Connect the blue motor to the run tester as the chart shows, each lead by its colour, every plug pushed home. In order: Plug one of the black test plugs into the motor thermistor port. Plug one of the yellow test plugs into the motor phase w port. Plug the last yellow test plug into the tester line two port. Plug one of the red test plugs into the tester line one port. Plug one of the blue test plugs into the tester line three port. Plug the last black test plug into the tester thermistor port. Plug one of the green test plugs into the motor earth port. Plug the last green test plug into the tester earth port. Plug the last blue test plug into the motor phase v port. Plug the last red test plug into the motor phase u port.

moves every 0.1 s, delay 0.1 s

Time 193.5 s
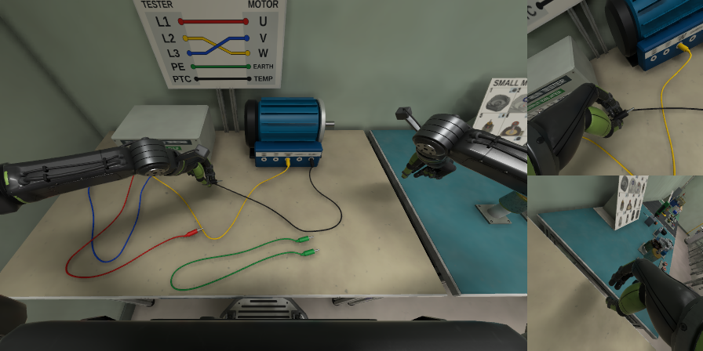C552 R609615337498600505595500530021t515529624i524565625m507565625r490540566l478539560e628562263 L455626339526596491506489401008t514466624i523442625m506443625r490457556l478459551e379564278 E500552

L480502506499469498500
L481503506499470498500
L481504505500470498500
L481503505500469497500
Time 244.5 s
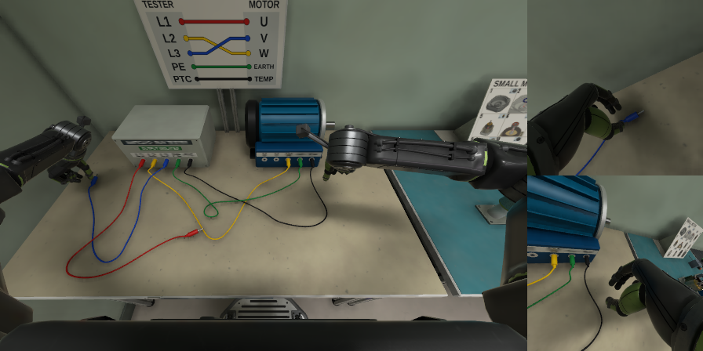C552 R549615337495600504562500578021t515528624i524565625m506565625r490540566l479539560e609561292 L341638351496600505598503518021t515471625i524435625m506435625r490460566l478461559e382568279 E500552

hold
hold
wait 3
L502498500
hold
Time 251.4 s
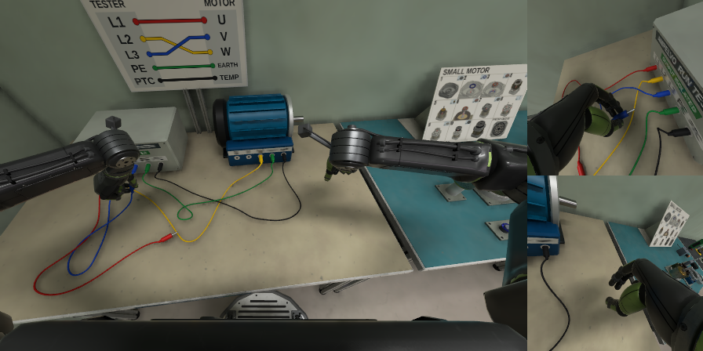C552 R550615337495600504562500578021t515528624i524565625m506565625r490540566l479539560e611561290 L398625331503595530593487533008t515465625i524443625m506442625r490457556l478458551e375563267 E500552

B482451432
L497500498 B483455437
B486461446
B490470460
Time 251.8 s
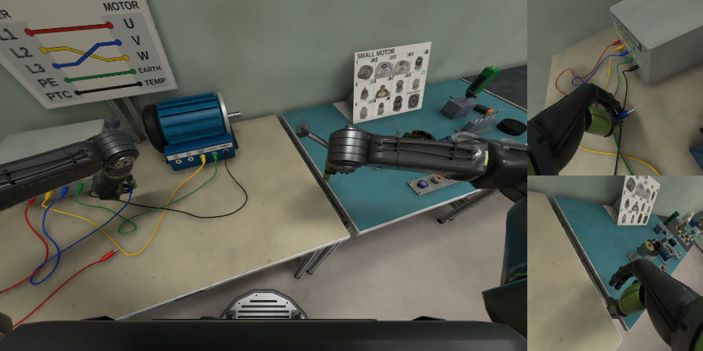C552 R548615337495600504562500578021t515528624i524565625m506565625r490540566l479539560e610561289 L395625331501595530593488534008t515465625i524443625m506442625r490457556l478458551e375563269 E500552

B494481474
hold
hold
hold
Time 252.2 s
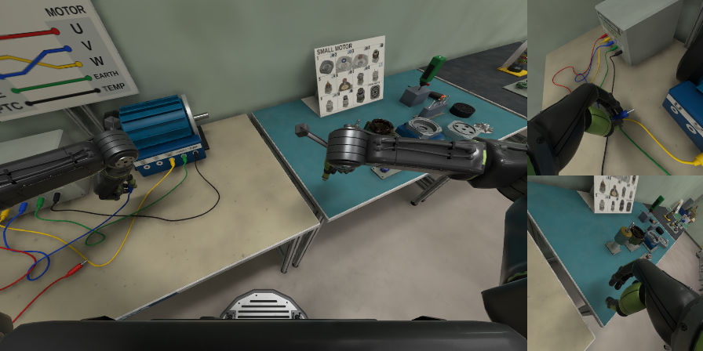C552 R547615338494600504562500578021t515528624i524565625m506565625r490540566l479539560e605561293 L395625332501595530593488534008t515465625i524443625m506442625r490457556l478458551e371564268 E500552

hold
hold
hold
hold
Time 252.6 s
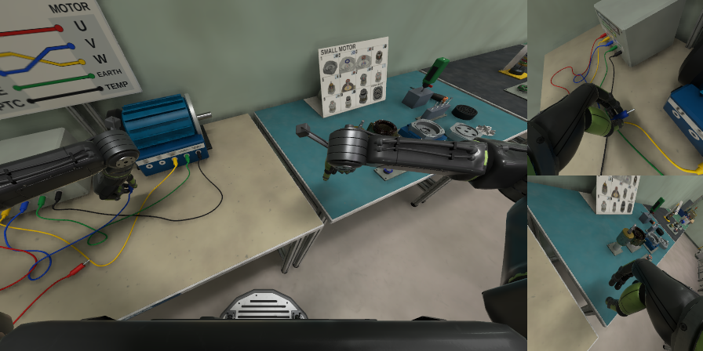C552 R549615337495600504562500578021t515528624i524564625m506565625r490540566l479539560e609561292 L396626332502595530593488534008t515465625i524443625m506442625r490457556l478458551e374563267 E500552

hold
hold
L509504508501499499500
L521508518503497499500
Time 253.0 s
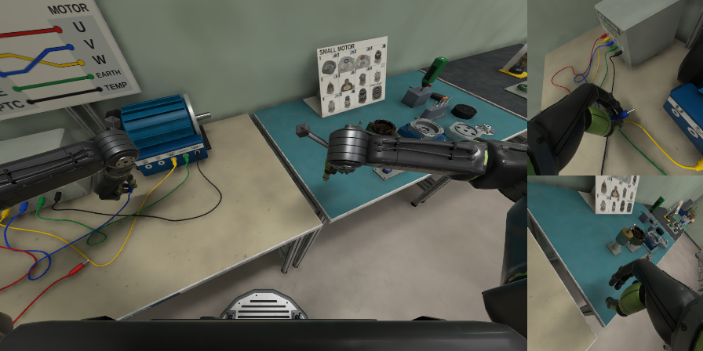C552 R549615338495600504562500578021t515528624i524565625m506565625r490540566l479539560e608561292 L396625332502595530593488534008t515465625i524443625m506442625r490457556l478458551e373563268 E500552

L531512527504496499500
L535515531505496499500
L530516527505496499500
L522514519504497499500
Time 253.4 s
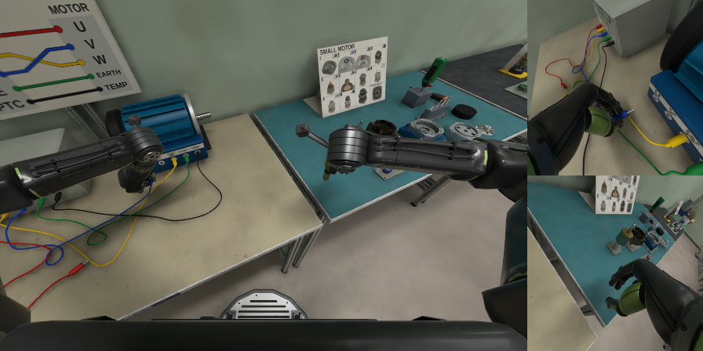C552 R549615338495600504562500578021t515528624i524564625m506565625r490540566l479539560e608561292 L407631343502594535591484538008t515465625i524443625m506442625r490457556l478458551e382569280 E500552

L513508510502498499500
L506504503
L502501500501500500500t502482493i498508497m500509495
Lt502485495i498506498m500508496
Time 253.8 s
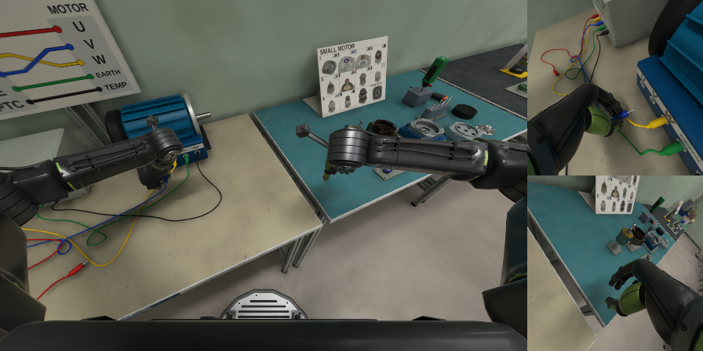C552 R549615337495600504562500578021t515528624i524564625m506565625r490540566l479539560e608561292 L414636349501593538590482541008t515465625i524443625m506442625r490457556l478458551e387572286 E500552

hold
Li499506498
hold
hold
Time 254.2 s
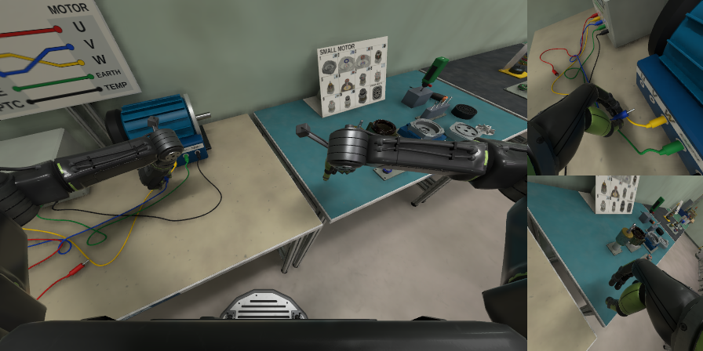C552 R549615337495600504562500578021t515528624i524564625m506565625r490540566l479539560e608561292 L414636349501592538590482540008t515466625i523443625m507442625r490457556l478458551e387572286 E500552

L495498506493500497500
L491499513487500494500
L489499516484500492500e513493515
L489499515485500493500
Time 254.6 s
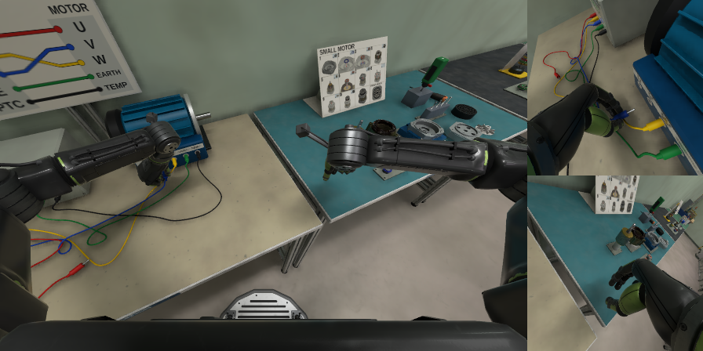C552 R549615338495600504562500578021t515528624i524564625m506565625r490540566l479539560e608561292 L412636352505595529589482542008t515466625i524443625m507442625r490457556l478458551e389572288 E500552

L491498513490500495500t502482494i498508497
L493498509495500497500
L495498506
L498499504
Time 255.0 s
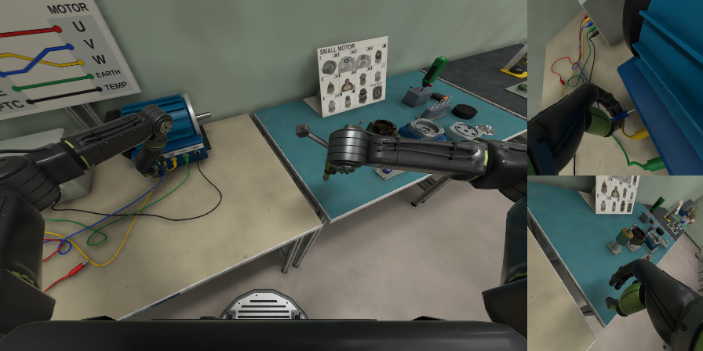C552 R549615337495600504562500578021t515528624i524565625m506565625r490540566l479539560e608561292 L408636357513598513587482545008t515466625i524443625m507442625r490457556l478458551e394570293 E500552

L499499503
L499499503
L499499502
L499499501
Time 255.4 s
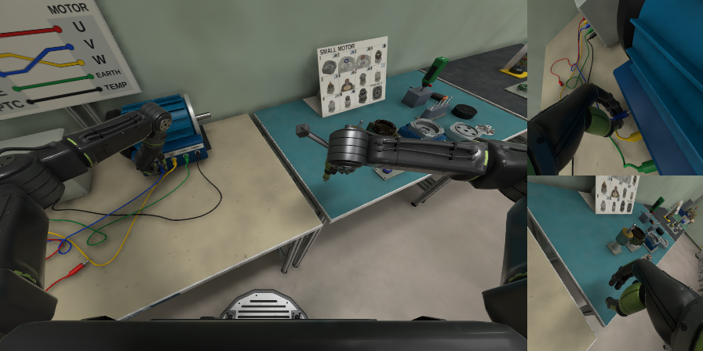C552 R549615337495600504562500578021t515528624i524564625m506565625r490540566l479539560e608561292 L407636359513598513587482545008t515466625i524443625m507442625r490457556l478458551e396570294 E500552

L500498500500500500500
hold
hold
hold
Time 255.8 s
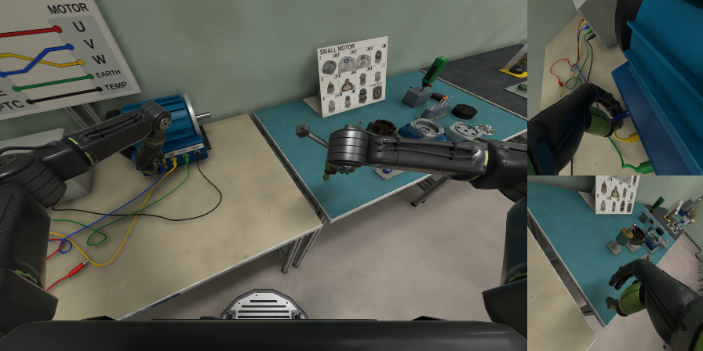C552 R549615337495600504562500578021t515528624i524564625m506565625r490540566l479539560e608561292 L407636359513598513587482545008t515466625i524443625m507442625r490457556l478458551e396570294 E500552

L499499501t503478492i498510497m499510496
L499499503500501500500t503477491i498510496m499510495
L499499505m499511495
L498499505t504475490i498511495m499512494
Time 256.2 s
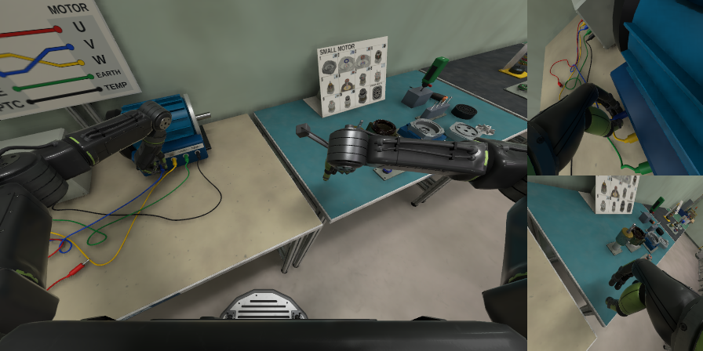C552 R549615337495600504562500578021t515528624i524565625m506565625r490540566l479539560e608561292 L406636360514598512588482545008t514465625i524443625m506442625r490457556l478458551e396570295 E500552

Lt504473489i498513495m499513494
hold
hold
hold
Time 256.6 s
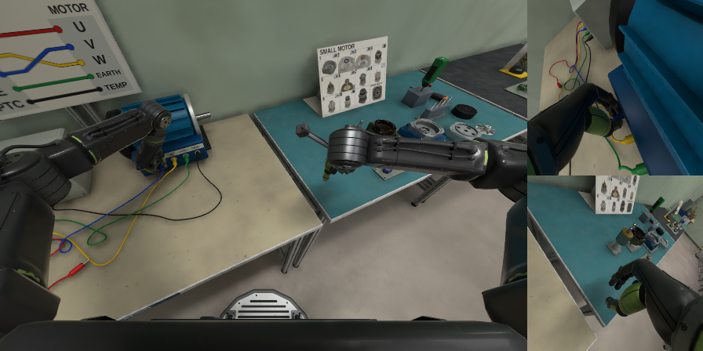C552 R549615338495600504562500578021t515528624i524565625m506565625r490540566l479539560e608561292 L406636361514598512588482545007t514465624i524443625m506442625r490457556l478458551e397570296 E500552

L500498501501499500500t505469486i496515494m499515492
L500497503501498501500t505468485m499516492
L500497504502498501500t506467485
L499498506503498501500i497516493
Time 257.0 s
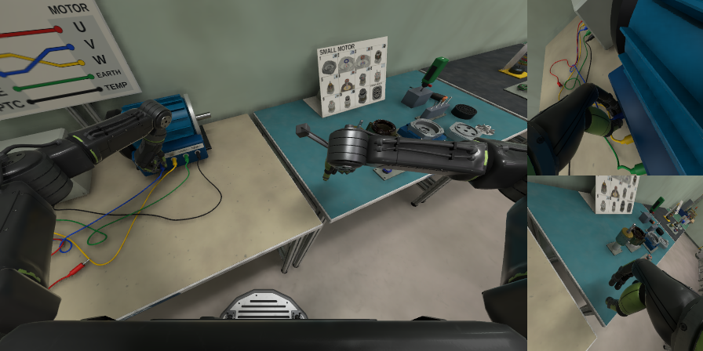C552 R549615338495600504562500578021t515528624i524564625m506565625r490540566l479539560e608561292 L406636362513598513587483546007t514465624i523443625m508442625r490457556l478458551e398570296 E500552

L497498509
L496498511503499501500
L496498511
L497498508
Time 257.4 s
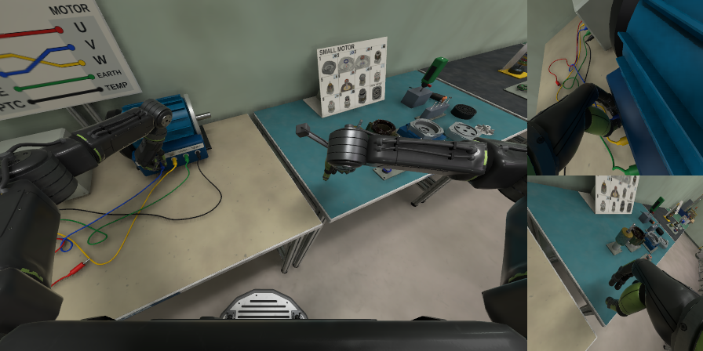C552 R549615338495600504562500578021t515528624i524564625m506565625r490540566l479539560e608561293 L405636365511598515586482548006t511464624i522443625m508442625r490457556l478458551e399570298 E500552

L499498503t508468485
L501498499502502500500
L501498497502503500500
L502498496501503500500
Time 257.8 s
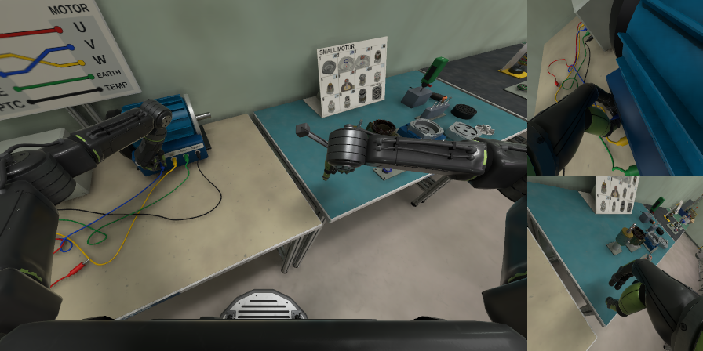C552 R549615338495600504562500578021t515528624i524564625m506565625r490540566l479539560e608561292 L405636364512598517587482546006t511464624i522444625m508442625r490457556l478458551e398570296 E500552

hold
hold
Lt504475490i499512496m497512495
Lt501491498i500504499m499504499
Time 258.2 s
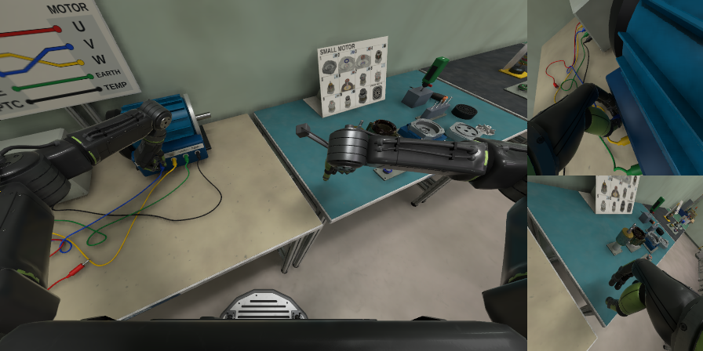C552 R549615337495600504562500578021t515528624i524565625m506565625r490540566l479539560e608561292 L405636363512598517588482544006t512464624i523443625m509442625r490457556l478458551e397570295 E500552

Lt500501500i500499500m500499500
Lt500503500i499497500m501497500
Lt500505499i499495499m501495499
Lt501507499i500493499m499494499r500502503l500502504
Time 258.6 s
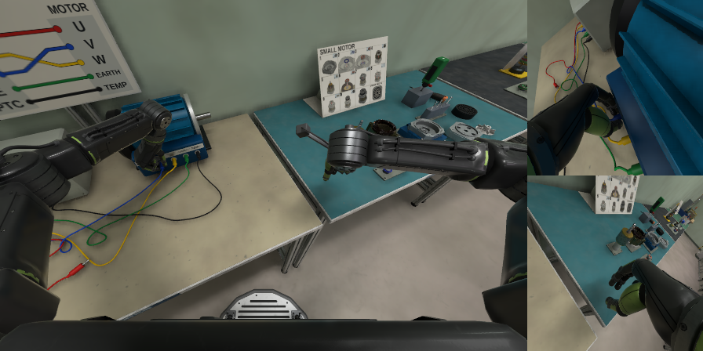C552 R549615337495600504562500578021t515528624i524564625m506565625r490540566l479539560e608561292 L405636363512598517588482544011t512466624i523440626m509439626r490457556l478458551e397570295 E500552

Lt502505500r500502506l500501503
Li501497500m498498500r500501504l501502506
Lm499501500r500501502l500501503
L499497499t501499500m499501500r500500502l500500503
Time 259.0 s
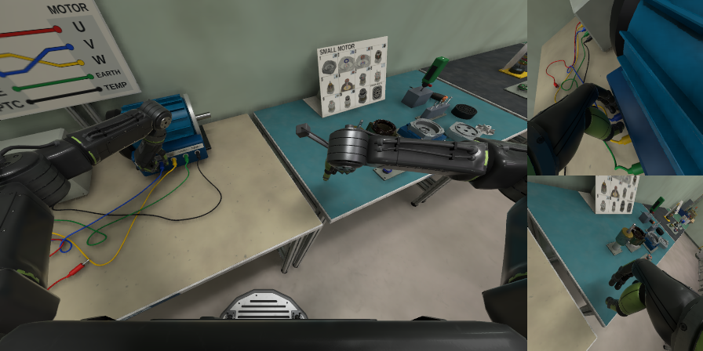C552 R549615337495600504562500578021t515528624i524564625m506565625r490540566l479539560e608561292 L405636363512598517588482544023t514472624i523435625m507434625r490459561l478460555e397570295 E500552

L499493499l500500502
L499481495r500500502
L499472488500501501500r500500502l501500502
L493478474499507501500r500500502e476487481
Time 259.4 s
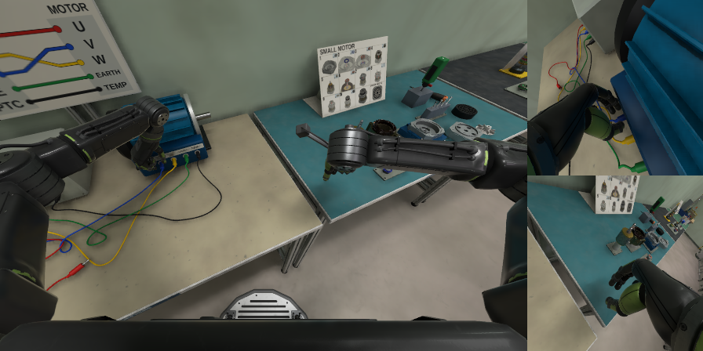C552 R549615337495600504562500578021t515528624i524564625m506565625r490540566l479539560e608561292 L405631362512598517588482544021t514471624i524435625m506435625r490459563l478460558e396569294 E500552

L485492460498514502500r500500502l500500501
L480498454498518503500l500501501
L479500453499518503500r500501501
L480500454499518503500
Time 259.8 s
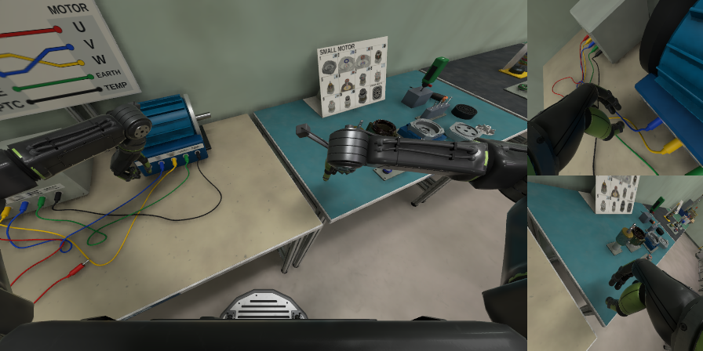C552 R549615337495600504562500578021t515528624i524565625m506565625r490540566l479539560e608561292 L398627345511599513596486525021t515471624i524435625m506435625r490459565l478461559e383565282 E500552

L481500455498518503500r500500501
L481500455498518503500
L481501454499518504500
L481502454500518504500
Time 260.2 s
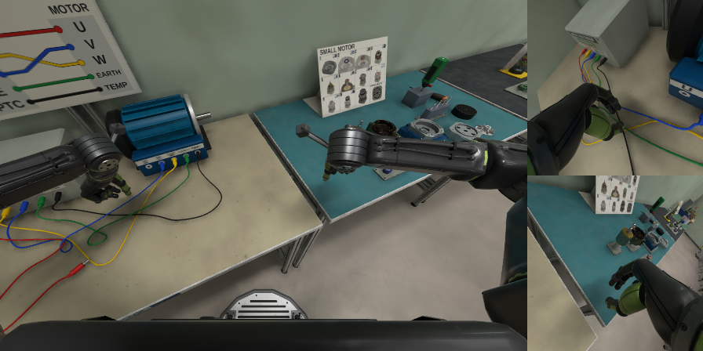C552 R549615338495600504562500578021t515528624i524565625m506565625r490540566l479539560e608561292 L388628323509599507600492495021t515471624i524435625m506435625r490460566l479461560e369561255 E500552

L481502454500517503500
L481503454500517503500
L482504454500518503500
L482505454500518504500e504483438
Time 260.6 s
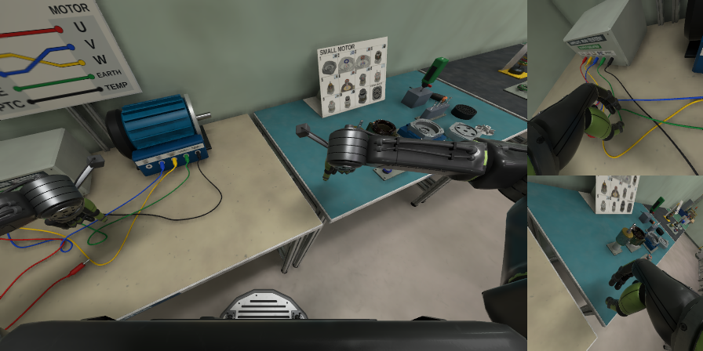C552 R549615338495600504562500578021t515528624i524564625m506565625r490540566l479539560e608561292 L381629306506600506596496472021t515471624i524435625m506435625r490460566l479461560e366556236 E500552

L482507455501518504500e510481439
L482510456502517503500
L482512457501517503500
L486512465501514502500
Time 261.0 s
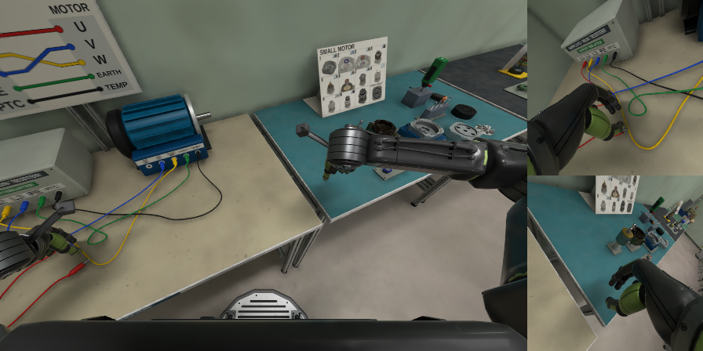C552 R549615338495600504562500578021t515528624i524565625m506565625r490540566l479539560e608561293 L372633287503600506585501447021t515471624i524435625m506435625r490460566l479461560e370547211 E500552

L490511474501511502500
L494508485501507501500
L498504493
L500501498
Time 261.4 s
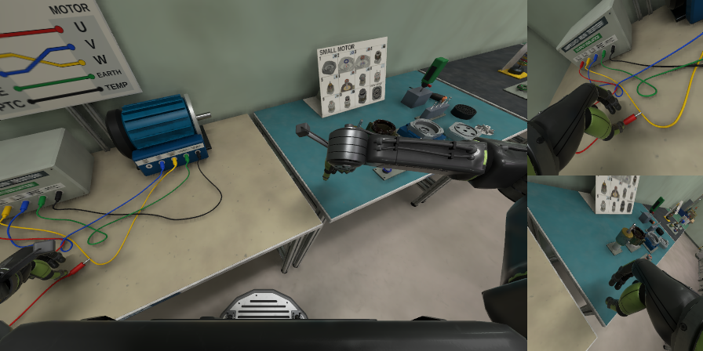C552 R549615338495600504562500578021t515528624i524565625m506565625r490540566l479539560e608561293 L368638277501600507576503435021t515471624i524435625m506435625r490460566l479461560e375541200 E500552

L501499499500500500500
hold
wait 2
L503507501500495500500
L506515503500492500500
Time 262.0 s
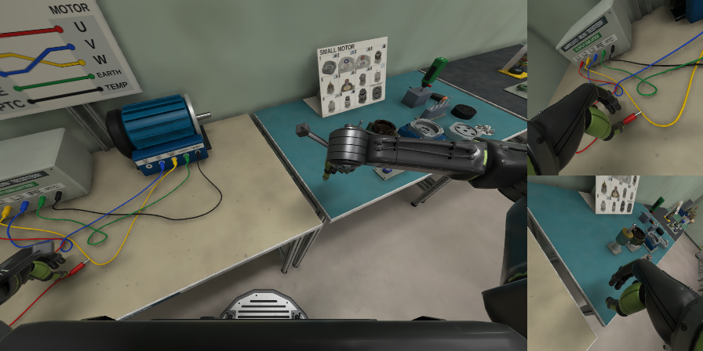C552 R549615338495600504562500578021t515528624i524565625m506565625r490540566l479539560e608561293 L368638277501600507577503436021t515471624i524435625m506435625r490460566l479461560e374543201 E500552

L505515503500494500500
L502512501
L501510500
L501507499
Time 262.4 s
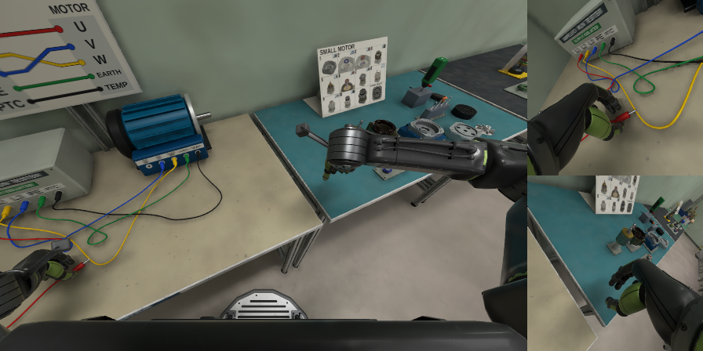C552 R549615338495600504562500578021t515528624i524565625m506565625r490540566l479539560e608561293 L370644278501600507581503442021t515471624i524435625m506435625r490460566l479461560e372547205 E500552

L501504499
L501502499
hold
hold
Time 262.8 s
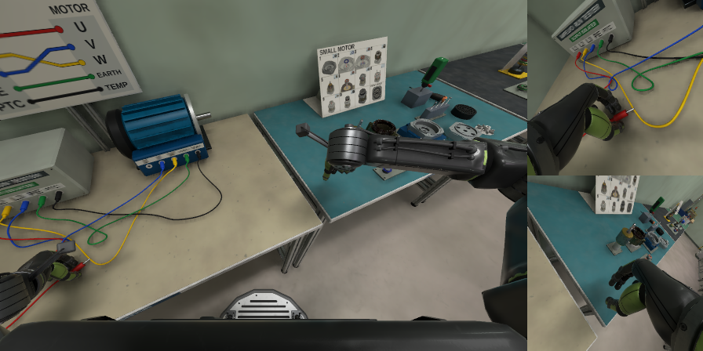C552 R549615338495600504562500578021t515528624i524564625m506565625r490540566l479539560e608561293 L370647278501600507581503442021t514471624i524435625m506435625r490460566l479461560e371548207 E500552

hold
Lt501497500i500503500m500505500
L501500499
Li500503500m500505500
Lt500496500i500503500m500505500
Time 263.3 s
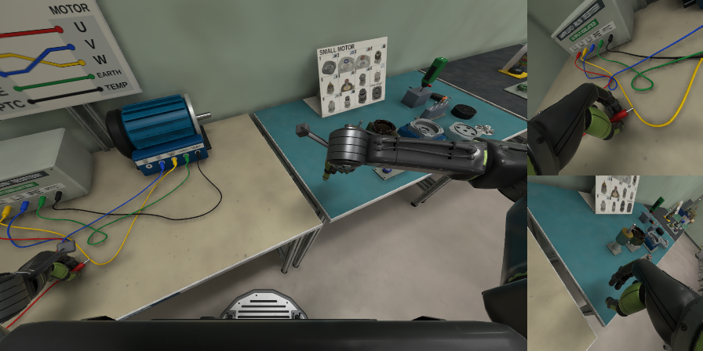C552 R549615338495600504562500578021t515528624i524564625m506565625r490540566l479539560e608561293 L370647278501600507581503441016t515469624i524437625m506439625r490460566l479461560e371548207 E500552

Li500503500m500505500
Lt500501500i500503500m500505500
Li500504501m500501500
hold
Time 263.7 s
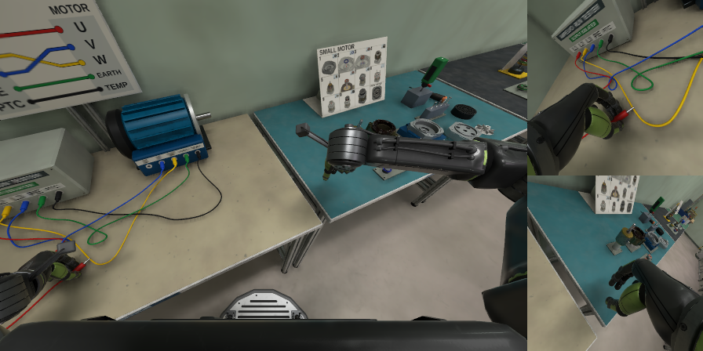C552 R549615338495600504562500578021t515528624i524565625m506565625r490540566l479539560e608561293 L370647278501600507581503441012t514469624i524441625m507443626r490460566l479461560e371548206 E500552

Li500505500m500499500
Li500505499
Lt501493499m500503499r500500499l500500499
Lt502487497i499505498m499507497r500500497l501500497
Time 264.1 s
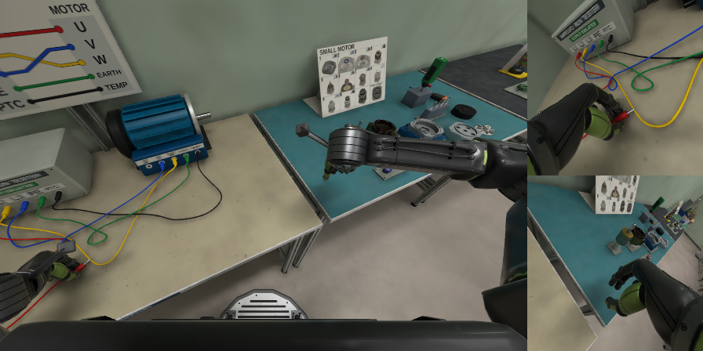C552 R549615338495600504562500578021t515528624i524564625m506565625r490540566l479539560e608561293 L370647278501600507581503442011t514470624i524444626m506443625r490460566l479461560e371548206 E500552

Lt502488497m499506497r500500498l501500498
L502499498t501497499i499501499m500501499r500500501l500500501
L503499497t500502500i500499500m501497500
Lt500504500i500497500m501496500
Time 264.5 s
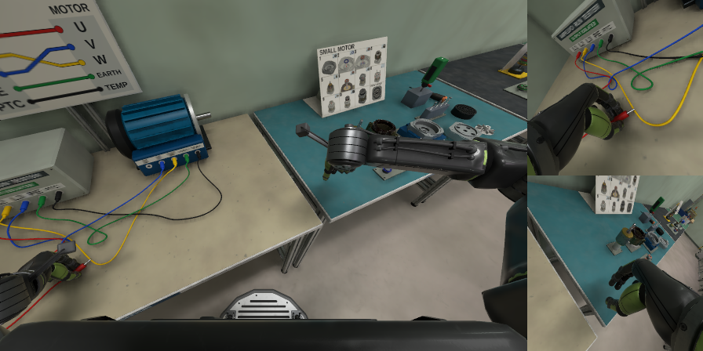C552 R549615338495600504562500578021t515528624i524564625m506565625r490540566l479539560e608561293 L370647277501600507581503442010t515469624i524444626m506444625r490460565l479461559e371548206 E500552

hold
L502501499
L501502499t500503500
L501502499
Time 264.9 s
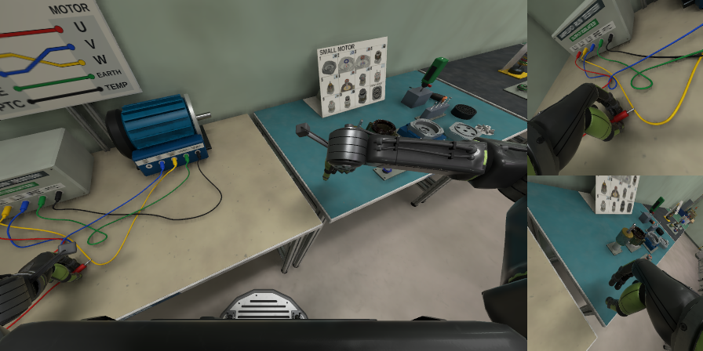C552 R549615338495600504562500578021t515528624i524564625m506565625r490540566l479539560e608561293 L370647277501600507581503442015t514471623i524441626m507441625r490460566l478461560e371548206 E500552

Lt500504501
hold
Lt500505501m499499501
Lt500498501i500506500m499504501
hold
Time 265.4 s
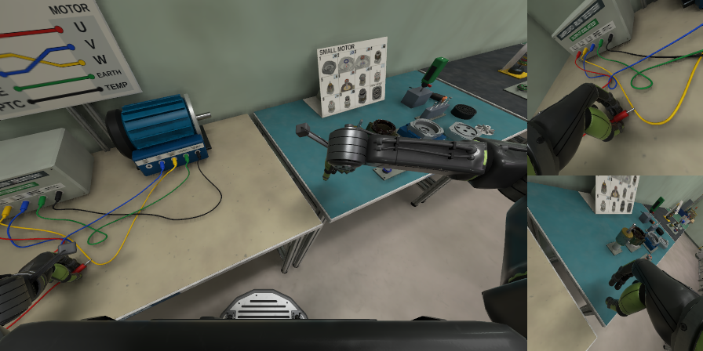C552 R549615338495600504562500578021t515528624i524564625m506565625r490540566l479539560e608561293 L370647277501600507581503442015t514471623i524441626m507441625r490460566l478461560e371548206 E500552

L501503499t501497501i500506500m500505500
L501503499t501499500i499502499m500506499
Lm500506500
Lt501495499i499505498m500502499
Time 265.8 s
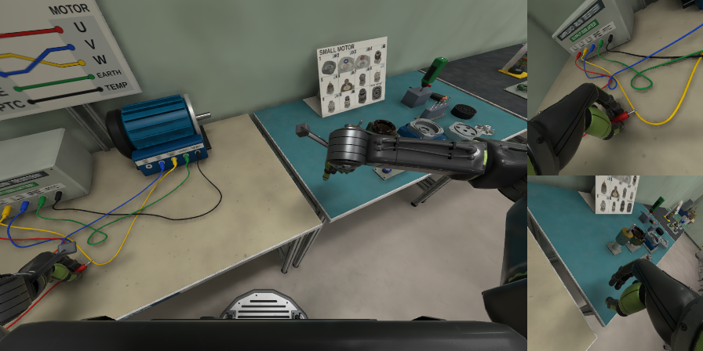C552 R549615338495600504562500578021t515528624i524564625m506565625r490540566l479539560e608561293 L370647277501600507581503442010t514470625i525445626m506444626r490460566l478461560e371548206 E500552

Lt502487497i498508498m500504498r500500498l501499498
Lt502480494i498509497m499506496r500500497
Li498509497l501499497
Lt502481494i498510496m499508496r500500497
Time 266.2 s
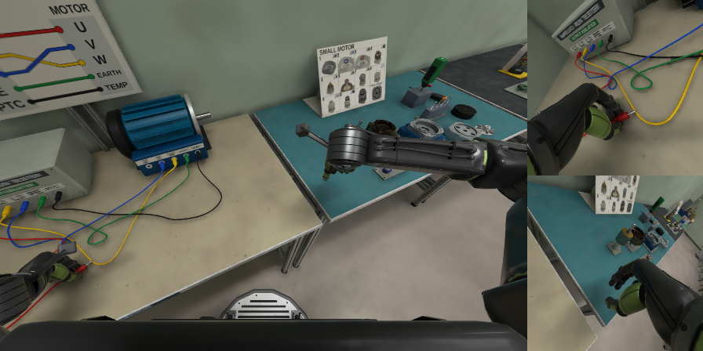C552 R549615338495600504562500578021t515528624i524565625m506565625r490540566l479539560e608561293 L370647277501600507581503442009t514470624i524447626m506445625r490460564l479460558e371548206 E500552

Lr500500497l500500498
Ll500500498
Lr499500497l500500498
L500501499t502480494i497510496l500499498
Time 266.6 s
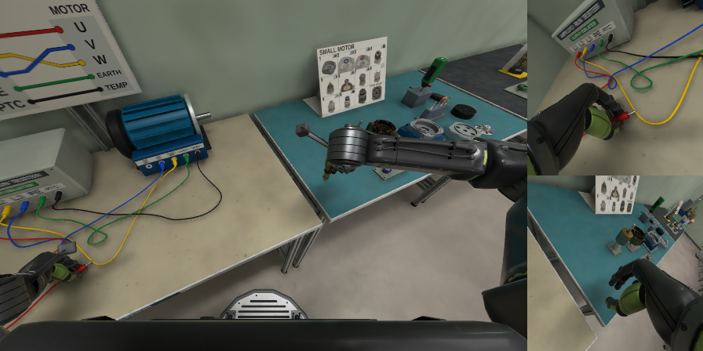C552 R549615338495600504562500578021t515528624i524564625m506565625r490540566l479539560e608561293 L370647277501600507581503442008t514469624i525447626m506446625r491460561l479460555e371548206 E500552

L500496499t502479493i497511496m500508496r500500497l500499498
L500489500r500499497l500499498
L501477500t503483494i497510496m500507496l500499498
L503468502500499500500t503486496i497508497m500507497l500499498e508489485
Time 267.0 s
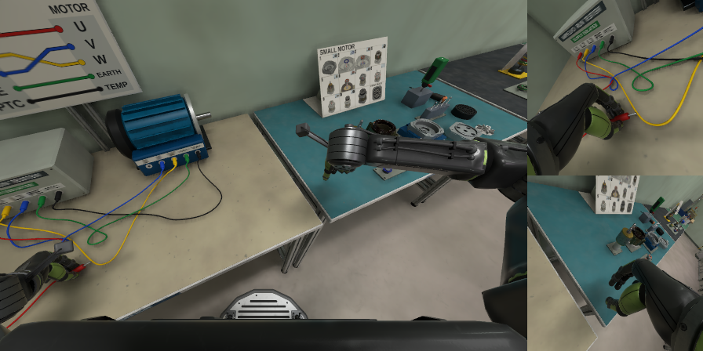C552 R549615338495600504562500578021t515528624i524564625m506565625r490540566l479539560e608561293 L371644277501600507581503442007t513468624i525447626m506445625r490459558l478459553e372547205 E500552

L509466516501491498500r500499499e500498498
L516469532503483495500
L521476542503480493500t503484495i497509496m499508496r500498499
L523482545503480494500t504481494i497510496m499509495
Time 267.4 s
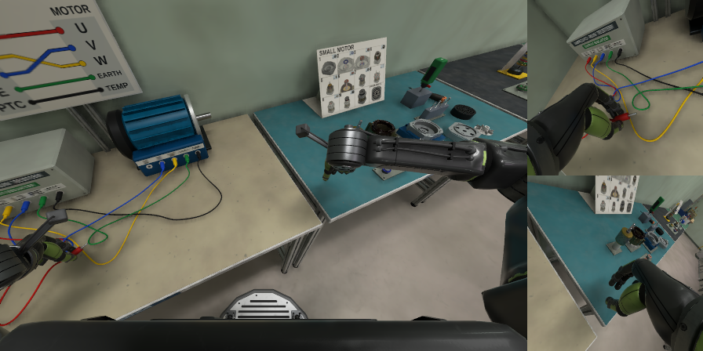C552 R549615338495600504562500578021t515528624i524565625m506565625r490540566l479539560e608561293 L376630289506599511592499460007t513469624i524447626m507445625r490458556l478458551e370549210 E500552

L524487547504480494500t504479493i497511496m499510495
L524491547505479494500
L524494547505479495500
L525498547505479496500
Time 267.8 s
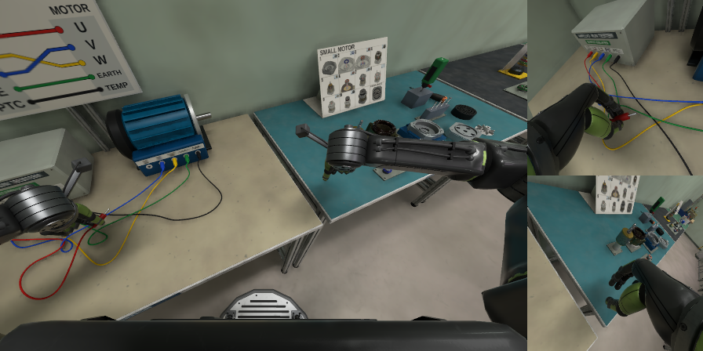C552 R549615338495600504562500578021t515528624i524565625m506565625r490540566l479539560e608561293 L386626310509598520599493490007t513468624i524447626m506445625r490457556l478458551e366557237 E500552

L525502547506479496500
L525505546506479496500
L525510545506479496500
L524513543507479497500e526513556
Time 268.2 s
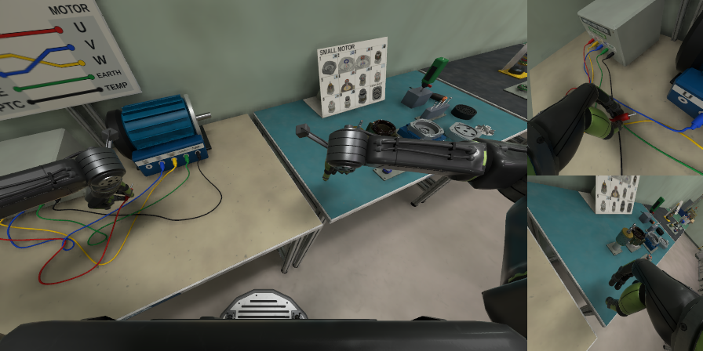C552 R549615338495600504562500578021t515528624i524565625m506565625r490540566l479539560e608561292 L396628328507595529598487517007t513468624i524447626m507445625r490457556l478458551e370561258 E500552

L519515534506482498500
L513513524505487499500
L508509513503492499500
L504504505t504483495i498509496m499508496
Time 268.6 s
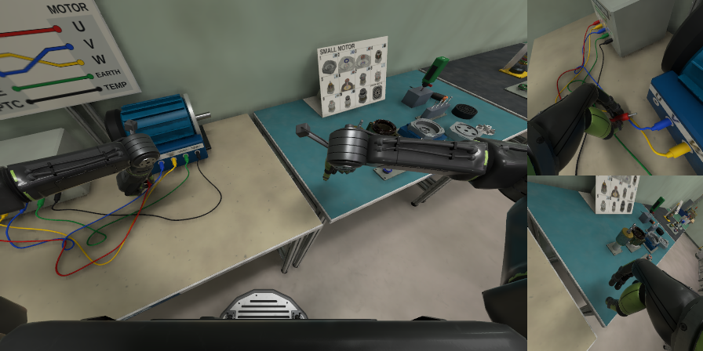C552 R549615337495600504562500578021t515528624i524565625m506565625r490540566l479539560e608561292 L402634342502593537591483539007t513468624i524447626m507445625r490457556l478458551e379566276 E500552

L501501500501499500500t504486496i498508497m499507497
hold
hold
hold
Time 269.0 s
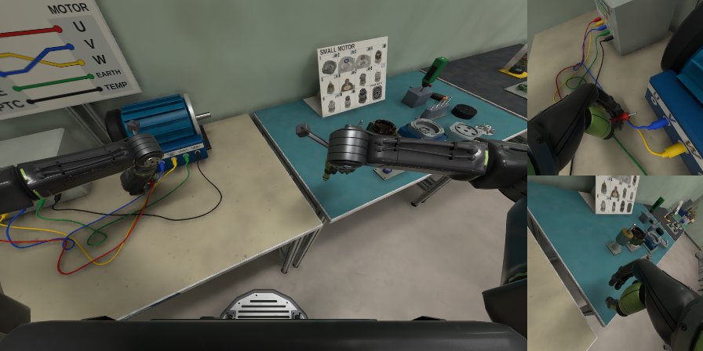C552 R549615338495600504562500578021t515528624i524565625m506565625r490540566l479539560e608561292 L403635343501592538590482540007t514468624i524447626m506445625r490457556l478458551e380567279 E500552

hold
L498499502496498498500
L496499506493496497500
L496499508492495496500
